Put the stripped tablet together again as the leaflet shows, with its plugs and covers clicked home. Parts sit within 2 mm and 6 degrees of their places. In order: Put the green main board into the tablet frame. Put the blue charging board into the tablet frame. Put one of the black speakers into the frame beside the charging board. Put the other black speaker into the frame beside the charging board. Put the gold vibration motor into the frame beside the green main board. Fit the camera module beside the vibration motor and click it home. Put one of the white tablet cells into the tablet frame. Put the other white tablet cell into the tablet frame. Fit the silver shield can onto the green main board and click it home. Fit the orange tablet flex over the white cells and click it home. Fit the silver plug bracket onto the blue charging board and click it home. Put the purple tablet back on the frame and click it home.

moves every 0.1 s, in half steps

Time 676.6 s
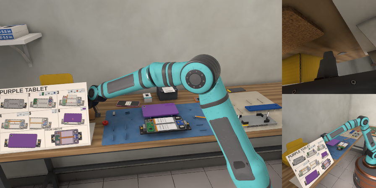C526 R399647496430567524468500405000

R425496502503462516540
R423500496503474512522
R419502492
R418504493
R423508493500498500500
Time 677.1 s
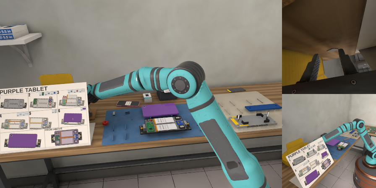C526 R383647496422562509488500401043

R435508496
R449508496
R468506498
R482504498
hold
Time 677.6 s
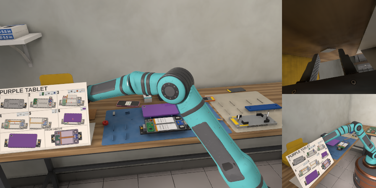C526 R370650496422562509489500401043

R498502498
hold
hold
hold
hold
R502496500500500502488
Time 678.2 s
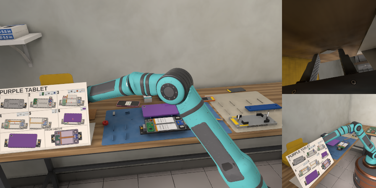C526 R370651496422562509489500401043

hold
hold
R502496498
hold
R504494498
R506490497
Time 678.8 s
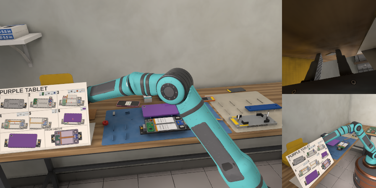C526 R370651496421561509489500401031

R512486497
R522484498
R534484500
R543486503
R535488504
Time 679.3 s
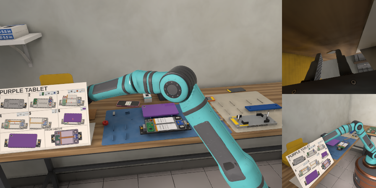C526 R374649496421561509489500401031

hold
R508496499
hold
hold
R502496498
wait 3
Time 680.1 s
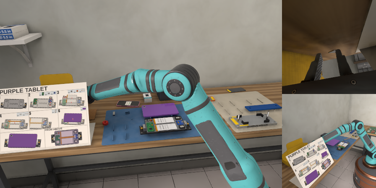C526 R377648496421561509489500401031

hold
R494496497500500500469
R484496498500498500500
R467496496500494500500
R455498495500488502500
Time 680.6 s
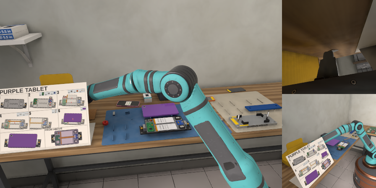C526 R374648496421561508490500401000

R447498495500484502500
R445498495500484504500
R450502497502488502500
R458502495
R474506496
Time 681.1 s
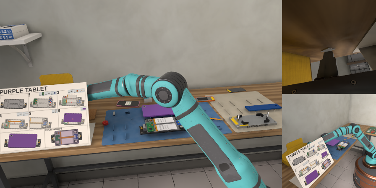C526 R363649495420561501499500400000

R490506498
R500506500
R502506500
R502504500
R502506500
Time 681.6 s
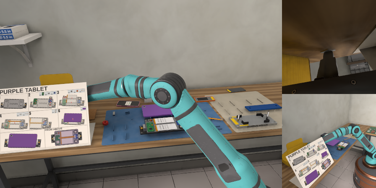C526 R361650495420560501499501400000

hold
hold
hold
R506506498
R512506498
R518506500
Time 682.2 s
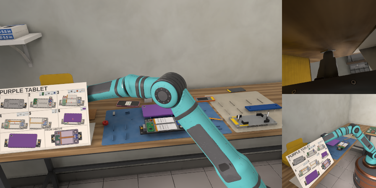C526 R362650495420560501499501400000

R520506500
R516504500
hold
hold
hold
R502498500
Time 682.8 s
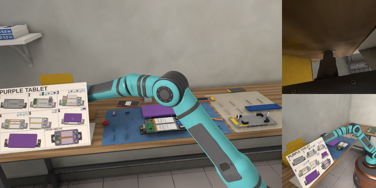C526 R365650495420560501499501400000

R500490500500500500525
R494488498500498500500
R486488496500496500500
R476490494500494500500
R468496494500494502500
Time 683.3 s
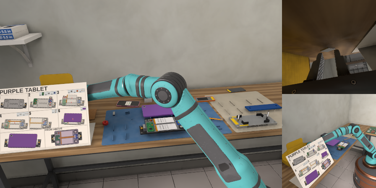C526 R363649495420560499501500400025

R468498496
R476502498
R488502498
R496506498
R500504498
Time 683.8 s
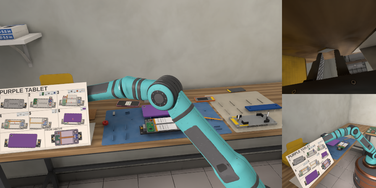C526 R358650495420559498503500400025

hold
R506498500
R512498500
R522498501500502498500
R530498501500504496500
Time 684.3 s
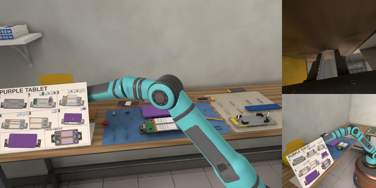C526 R359651495420559498502500400025

R536498501500506492500
R538500501500508492500
R538500500500508492500
R536500500500506492500
R530500500500504494500
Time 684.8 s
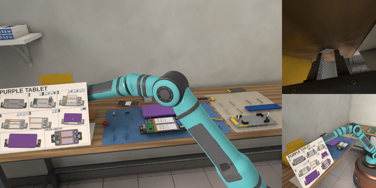C526 R366651495423563502497500400025

R524500499
hold
hold
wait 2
R500494498
R498490498
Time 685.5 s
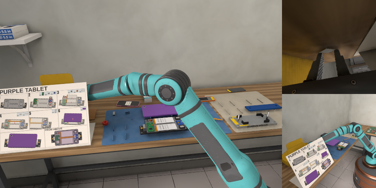C526 R368651495423564503497500400025

R492486494500494502500
R488486490500490504488
R484490486500486506500
R482494486500486506500
R486500488
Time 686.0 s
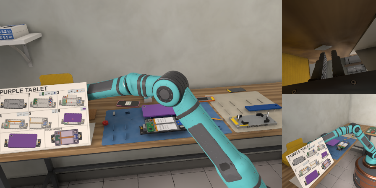C526 R365650494422562497504500400013

R494502494
R500504496
R502504498
R506504498
R512500501
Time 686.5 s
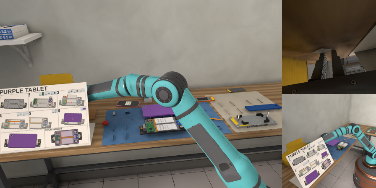C526 R364651493421562496505500400013

R524498501
R538498502500500498500
R550498503500500496500
R558500503500498492500
R564502503501498490500
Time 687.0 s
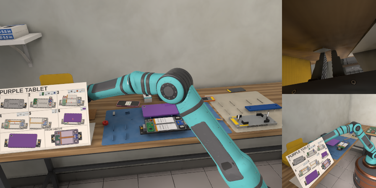C526 R373651494422563496506500400013

R568504502501498488500
R570500500501498488500
R568502498501498488500
R566502498501500488500
R566504497501500490500
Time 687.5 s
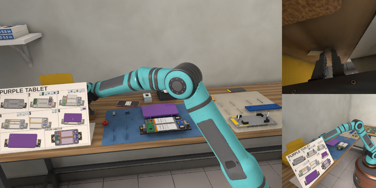C526 R386651494427568495507501400013

R567500495499500492500
R567500495
R561500494
R555500494500500496500
R542500495
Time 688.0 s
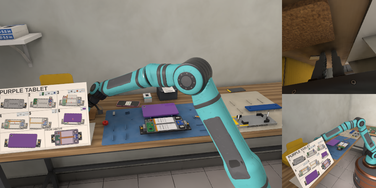C526 R398651493429570495507500400013

R530500496
hold
hold
hold
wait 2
R504494498
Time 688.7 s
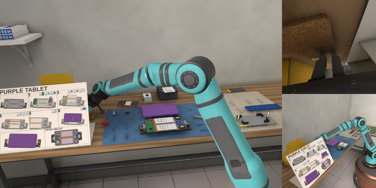C526 R400651493429570495507500400013

R504488500500500498521
R504484504
R499478508
R495480514502508502500
R493482518502518504500
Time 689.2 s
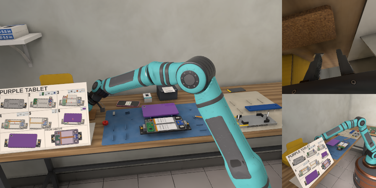C526 R400649495429571497505500400034

R491486519502528506500
R491488520502534506500
R488492518502536506500
R487496517502536506500
R486498516501536506500
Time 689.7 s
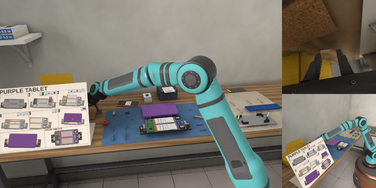C526 R397648499428568514481501402034

R486500514501536506500
R485502514502536508500
R480504510502534508500
R478506510502524506500
R476506509
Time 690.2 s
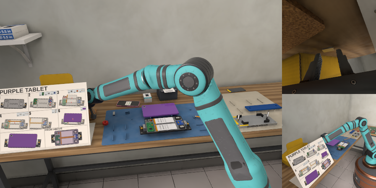C526 R393649502430564531459500409034

R482506508
R486506504500502500500
R494504501
hold
R502500499
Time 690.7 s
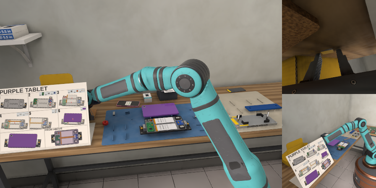C526 R391651503431564532458500409034

hold
hold
hold
R502496499500500500488
hold
hold
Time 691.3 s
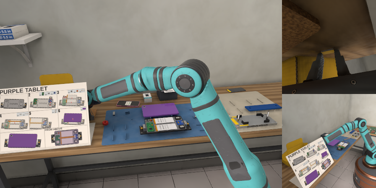C526 R391651503431564532458500409026

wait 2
R502492499500500500496
R507486497
R513480494
R522476490
R533476489
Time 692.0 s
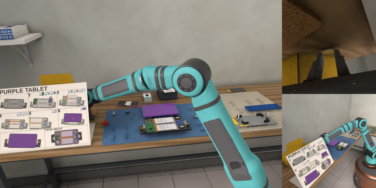C526 R392649502431565532458500409026

R538478491
R540482495
R531486496
hold
hold
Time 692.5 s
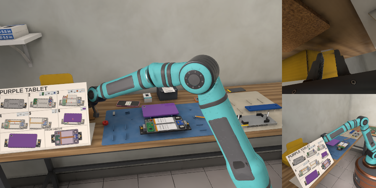C526 R399646501431564532458500409026

hold
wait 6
R509484496
R520474491
R550456479501498502500
R578448464501496502500
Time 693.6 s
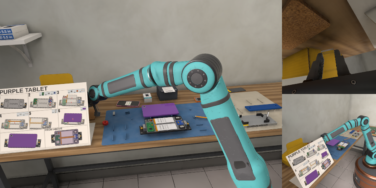C526 R402643500430564532458500409026

R609446450500490500500
R627448440500486500500
R636460436499480498500
R639470432499478498500
R640482430499476498500
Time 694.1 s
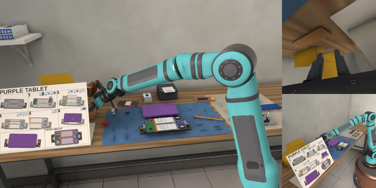C526 R427634488427564525468500405026

R642488428500476500500
R643492429500474500500
R645496430499474498500
R644498430500474498500
R645502430500474498500
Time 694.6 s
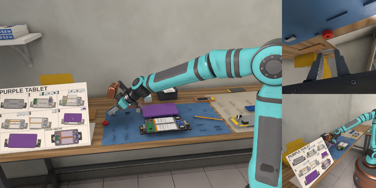C526 R456632474424564512485501401026

R645504429500476498500
R645510429500476498500
R643516430498476498500
R641522431498478498500
R633528436498482498500
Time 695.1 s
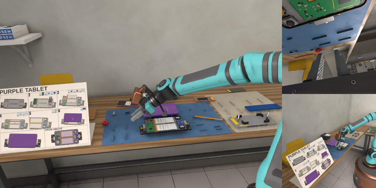C526 R486635460423564499502500400026

R619532444500488498500
R590532458
R560526472
R531516486
hold
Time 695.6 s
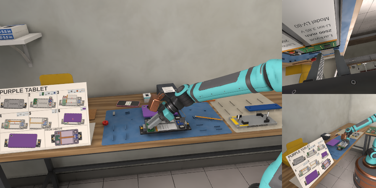C526 R503640451423564495507500400026

hold
hold
hold
hold
R500500498
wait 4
R500504498
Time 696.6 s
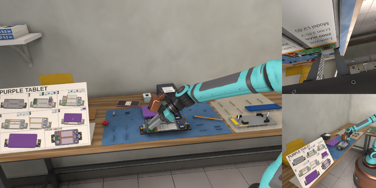C526 R504641451424565495507500400026

R500510500
R500512500
R500506500500500500510
R500500498500500500504
hold
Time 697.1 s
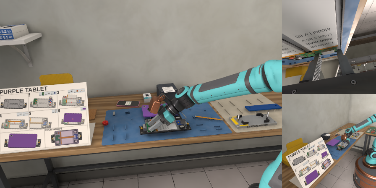C526 R504643451424565495507500400034

hold
R502496498
R502490498
R502484498
R498480498500500496500
